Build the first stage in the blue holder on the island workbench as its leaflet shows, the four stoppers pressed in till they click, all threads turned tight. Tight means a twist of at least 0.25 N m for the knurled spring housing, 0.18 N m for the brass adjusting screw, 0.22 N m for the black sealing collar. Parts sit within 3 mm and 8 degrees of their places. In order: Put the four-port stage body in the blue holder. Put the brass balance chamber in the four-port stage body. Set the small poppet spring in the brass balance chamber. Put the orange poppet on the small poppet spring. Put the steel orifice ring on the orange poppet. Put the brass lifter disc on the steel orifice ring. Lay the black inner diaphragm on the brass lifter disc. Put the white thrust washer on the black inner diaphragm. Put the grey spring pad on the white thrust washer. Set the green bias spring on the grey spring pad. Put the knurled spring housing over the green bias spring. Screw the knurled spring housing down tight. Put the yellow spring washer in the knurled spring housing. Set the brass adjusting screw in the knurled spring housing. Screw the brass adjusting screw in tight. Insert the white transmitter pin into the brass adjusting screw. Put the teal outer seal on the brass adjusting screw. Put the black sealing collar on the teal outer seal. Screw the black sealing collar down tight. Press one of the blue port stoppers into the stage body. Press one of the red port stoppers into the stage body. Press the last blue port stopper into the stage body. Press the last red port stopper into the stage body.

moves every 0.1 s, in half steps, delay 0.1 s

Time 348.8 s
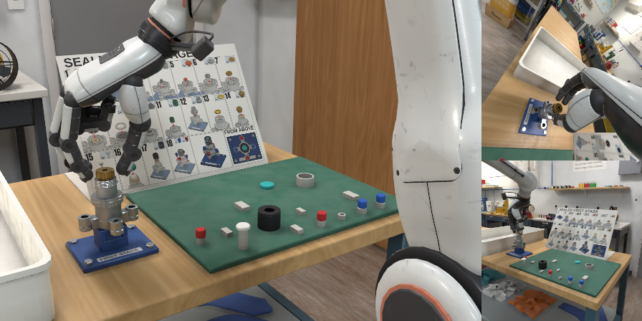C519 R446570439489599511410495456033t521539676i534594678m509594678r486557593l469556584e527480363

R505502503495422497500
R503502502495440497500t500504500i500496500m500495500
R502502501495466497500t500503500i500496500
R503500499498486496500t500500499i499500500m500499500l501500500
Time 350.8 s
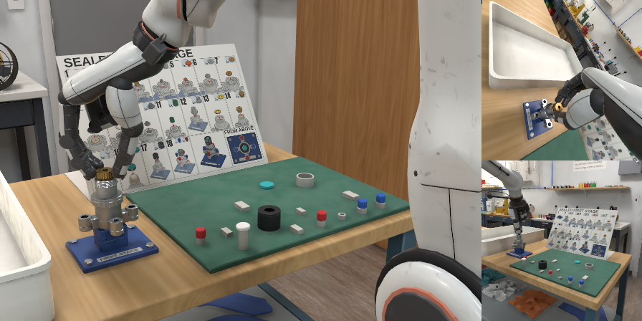C519 R447571439498599512403495522020t521546676i533587678m509586678r486561580l469559572e534475347

R499500497503540499500t501507499i500498500
R499500497503536499500t502510497i499496499m500495498
R498498499503532499500t502512497i499495499
R498500499502530501500i499495499m500494498
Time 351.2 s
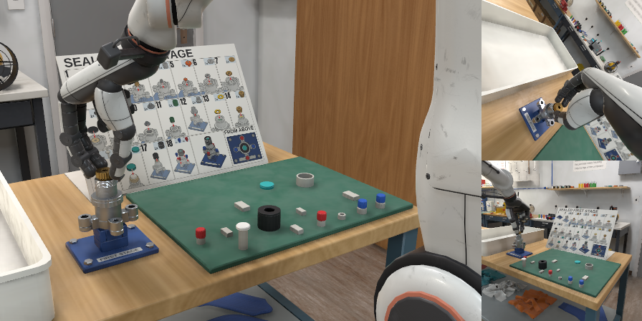C519 R447571439502599512413495549020t521546676i534587678m509587678r486561580l469559572e537474341

R498500499502528501500t502511497
R498498499502528501500t502510497
R498500499501528498500t502509498i499497499m500495499
R498500499501528498500m500496499
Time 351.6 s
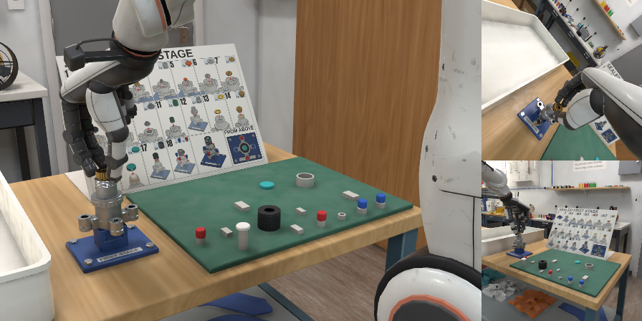C519 R446571438504599512426495567019t521546676i534586678m509586678r486561580l469559572e537474339

R498500499500532500500t503508498
R500500500500536500500t503507498i500498499
R498500499501540498500m500497499
R498500499501548498500
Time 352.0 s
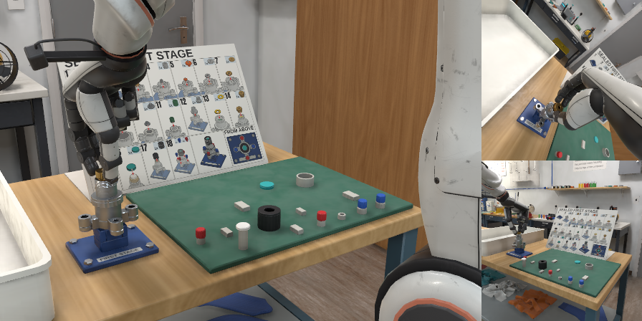C519 R446571439507599510444495583020t522545676i534587678m509586678r486561580l469559572e536474340

R499500502501562498500t502508498i499497499m500496498
R498500503501574498500t502510498i499496499m499494498
R498500503501582498500t502511497i499495499
R498500503501584498500t502512497
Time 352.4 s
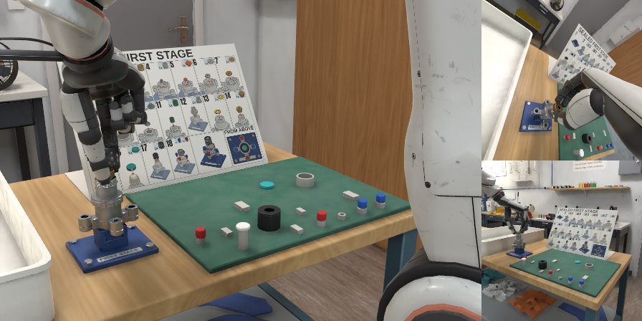C519 R446571439511599505498495600019t522546676i533587678m508586678r486561580l469559572e526476346

R499500504499584497500t502511497
R499500504499584497500t501510498i499496499m500496498
R501500506499586497500t501509498i499497499
R501500506498584496500t501508498m500497499
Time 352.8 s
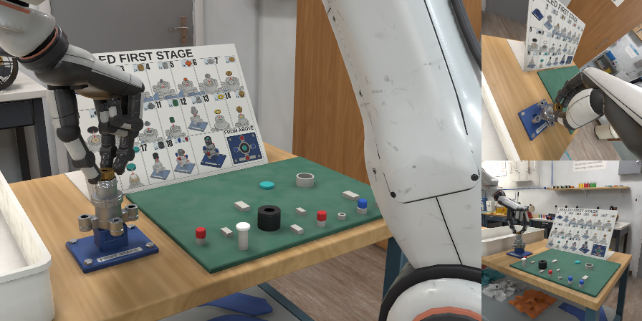C519 R446571439512599499551495586019t522546676i533587678m508586678r486561580l469559572e513481353

R504500505497584498500t502507498i500498499
R505500503498580499500t501506499i500498500m500498500
R503500502498550499500t501502500i500499500m500499500
R502500501498510499500t499500500i499500500m500500499
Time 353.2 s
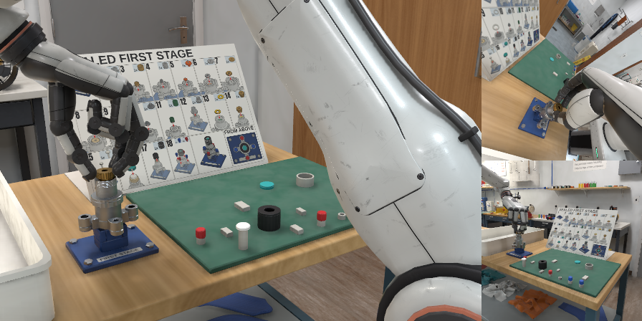C519 R446571439510599492590495543020t521545677i534587678m508586678r486561580l469559572e497492365

R503498499498468499500t500499500i500501500m500501499
R502498497498438499500t500498500i500502500m500502500
R502498497500422500500t500498500i500503500m500502500
R502496497502416501500t500496500i500505500m500505500r500500501l500500501
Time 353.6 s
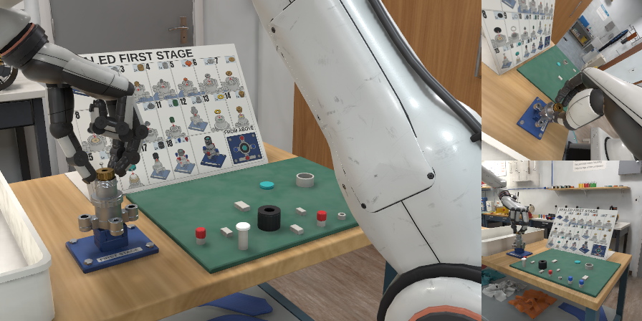C519 R446571439513599493574495567024t521543677i533588678m508588678r486561580l469559572e500489362

R503496495503414502500t500496500m500505500r500498506l500499502
R503496495503414502500i500503500r500498505l501497507
R503496495502416504500r500498509l501498504
R503496495501418503500i500501500l501498507
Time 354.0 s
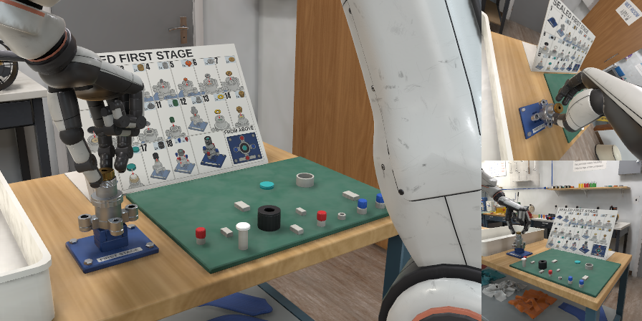C519 R446571439515599502519495598033t521539677i533593678m508593678r486559585l469557577e516479351

R506494494501420503500m501501500r500499507l501499506
R507496497502424504500r500500503
R507496497501432506500r500500502
R506496499499444504500r500499501l500500501
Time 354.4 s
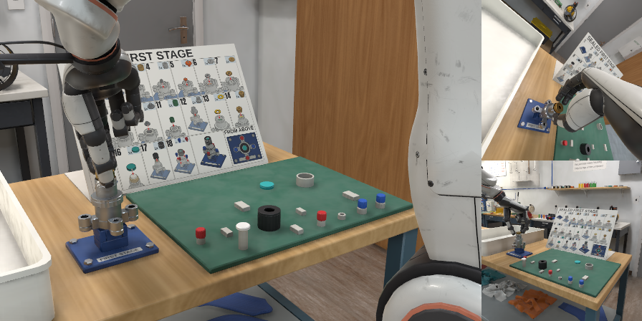C519 R446572438511599510456496590034t521539677i533594678m509594678r486558593l470556584e534474341

R504494501501454503500l500500501
R504496501501462503500
R504498501501468503500
R503496502501472503500
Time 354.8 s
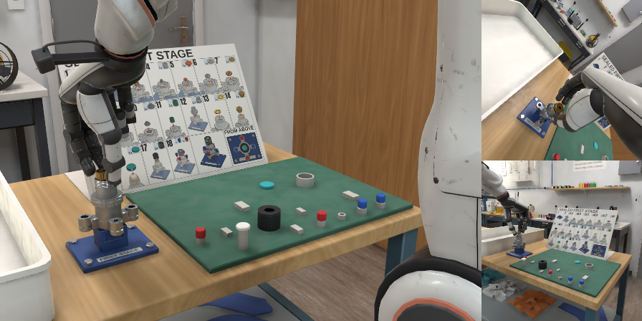C519 R446571438507599512431496572034t521539677i533594678m509594678r486557594l470556584e537474340

R504496501501472503500
R504498501499472502500
R504498501499472502500
R503498502499472502500
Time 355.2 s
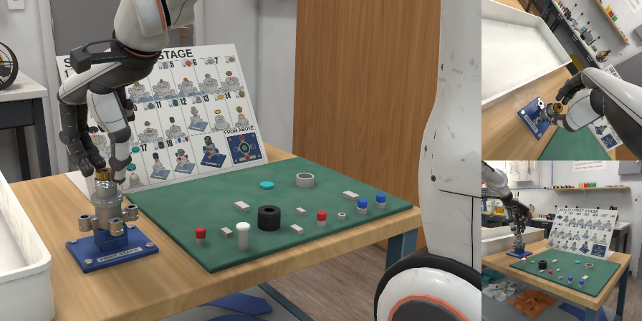C519 R446571438504599513419495558034t521539677i533594678m509594678r486557594l470556584e537474340

R504498501499472502500
R503498499499468502500
R504498501499464502500
R503498502499460502500
